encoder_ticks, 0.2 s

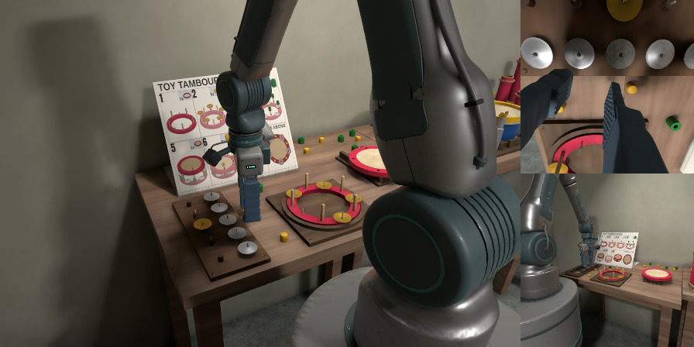R joints -19 19 130 -4 28 118, 417 125 60, 5 -2 -100, 99 -10 5, 41. Torso joints 45. Camera -230 273 491, 85 -23 -48, -27 -96 -1
1831,2265,3532,2002,2367,3392,41,45

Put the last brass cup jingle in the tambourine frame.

1767,2295,3482,2006,2386,3498,41,45
